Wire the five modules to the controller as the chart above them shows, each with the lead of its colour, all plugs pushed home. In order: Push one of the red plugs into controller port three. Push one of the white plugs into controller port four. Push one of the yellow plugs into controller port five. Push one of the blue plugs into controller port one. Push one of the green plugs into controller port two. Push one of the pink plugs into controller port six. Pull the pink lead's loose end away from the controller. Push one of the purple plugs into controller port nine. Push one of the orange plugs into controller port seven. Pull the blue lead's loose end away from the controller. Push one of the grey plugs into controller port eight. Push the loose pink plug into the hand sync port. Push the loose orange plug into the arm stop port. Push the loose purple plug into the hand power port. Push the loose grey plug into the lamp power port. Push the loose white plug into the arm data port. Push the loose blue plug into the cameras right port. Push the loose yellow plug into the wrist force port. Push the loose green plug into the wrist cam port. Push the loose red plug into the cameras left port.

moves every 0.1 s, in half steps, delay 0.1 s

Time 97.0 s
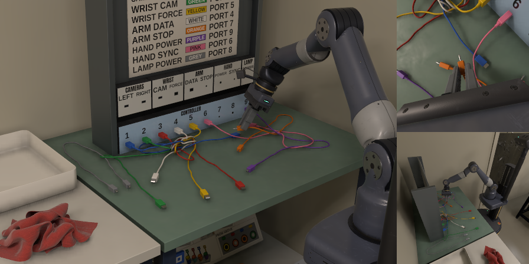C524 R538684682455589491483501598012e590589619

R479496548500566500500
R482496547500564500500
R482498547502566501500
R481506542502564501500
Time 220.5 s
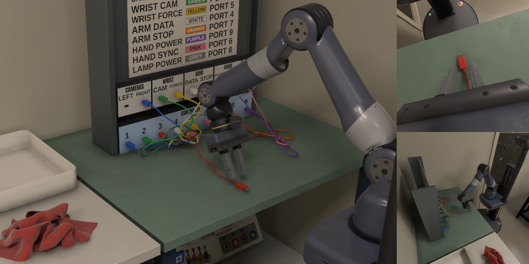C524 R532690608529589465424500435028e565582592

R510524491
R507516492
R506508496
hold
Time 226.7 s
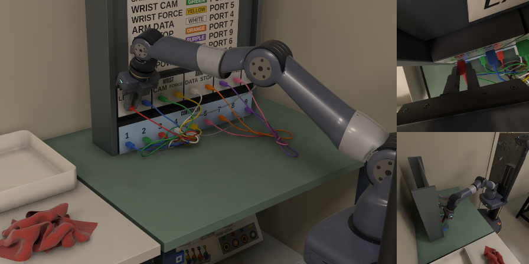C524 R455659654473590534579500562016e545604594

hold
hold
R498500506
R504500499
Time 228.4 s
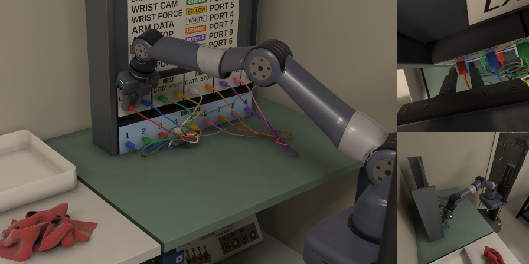C524 R455659655472590535579500562027e545604594

R560426493498500499500
R585444512497500497500
R598448523497500497500
R600448524497500497500
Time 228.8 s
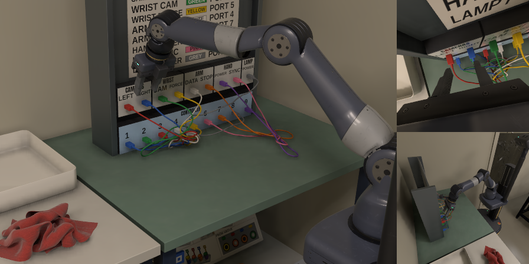C524 R469645655473590534579500562050e555590591

R600450524495500496500
R597452525
R599450526497498497500
R598450523497498497500
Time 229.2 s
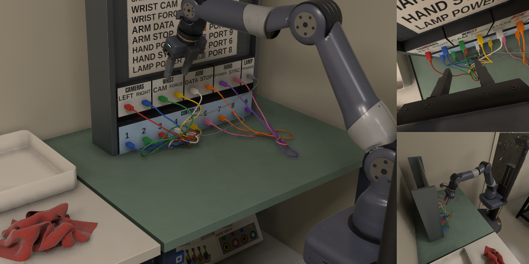C524 R490634661474591532578500562050e570578590

R600450524495500496500
R600450524
R597452525497500497500
R593452524497500497500
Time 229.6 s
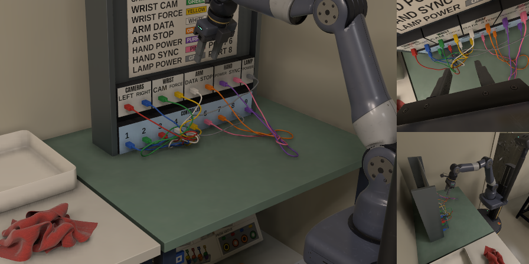C524 R511624666476593529578500563050e582570588

R557472513
R521490505499500497500
hold
R500500500
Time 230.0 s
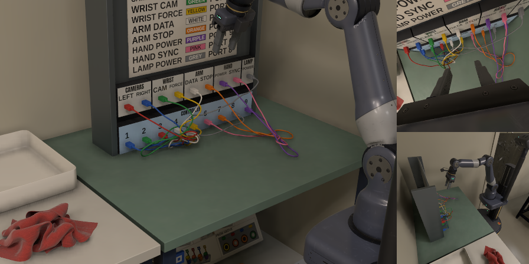C524 R521619669477593528578500563050e588568587

hold
hold
hold
hold
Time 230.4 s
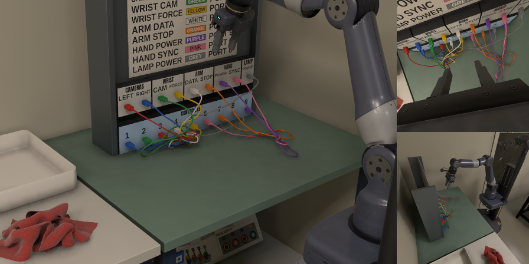C524 R521619669478593528578500563050e588568588

hold
hold
hold
hold
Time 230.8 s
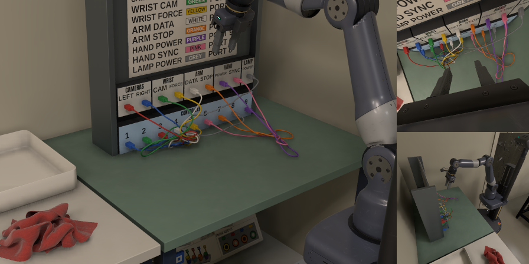C524 R521619669478593528578500563050e588568588

done
